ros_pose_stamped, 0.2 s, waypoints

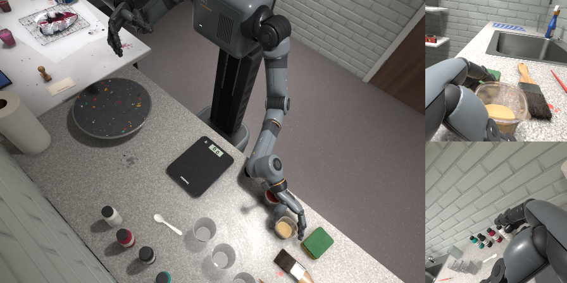R 478 -51 358, 5 97 -24, 99 -7 -7, 96, tips 17 -13 122, 29 106 124, 6 107 125, -18 107 121. L 507 682 38, 63 37 -68, 38 -91 -15, 65, tips 17 -6 124, 28 -97 125, 6 -78 125, -15 -76 121. Camera 878 575 928, -44 -29 -85, -67 74 9
right_pose: {position: {x: 0.4777, y: -0.0511, z: 0.3576}, orientation: {x: -0.592, y: -0.521, z: -0.431, w: 0.439}}
right_gripper: {position: 0.0960}
right_thumb: {thumb_x: 0.0168, thumb_y: -0.0127, thumb_z: 0.1219}
right_index: {index_x: 0.0291, index_y: 0.1059, index_z: 0.1235}
right_middle: {middle_x: 0.0056, middle_y: 0.1070, middle_z: 0.1246}
right_ring: {ring_x: -0.0180, ring_y: 0.1068, ring_z: 0.1211}
left_pose: {position: {x: 0.5071, y: 0.6816, z: 0.0383}, orientation: {x: -0.905, y: -0.148, z: -0.371, w: 0.146}}
left_gripper: {position: 0.0646}
left_thumb: {thumb_x: 0.0169, thumb_y: -0.0064, thumb_z: 0.1240}
left_index: {index_x: 0.0282, index_y: -0.0968, index_z: 0.1249}
left_middle: {middle_x: 0.0056, middle_y: -0.0782, middle_z: 0.1248}
left_ring: {ring_x: -0.0152, ring_y: -0.0764, ring_z: 0.1209}

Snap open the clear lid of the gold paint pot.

right_pose: {position: {x: 0.4776, y: -0.0513, z: 0.3576}, orientation: {x: -0.591, y: -0.521, z: -0.431, w: 0.439}}
left_pose: {position: {x: 0.5070, y: 0.6817, z: 0.0382}, orientation: {x: -0.905, y: -0.148, z: -0.371, w: 0.146}}
left_gripper: {position: 0.0493}
left_thumb: {thumb_x: 0.0179, thumb_y: -0.0224, thumb_z: 0.1230}
left_index: {index_x: 0.0271, index_y: -0.0868, index_z: 0.1259}
left_middle: {middle_x: 0.0056, middle_y: -0.0742, middle_z: 0.1238}
left_ring: {ring_x: -0.0154, ring_y: -0.0829, ring_z: 0.1209}
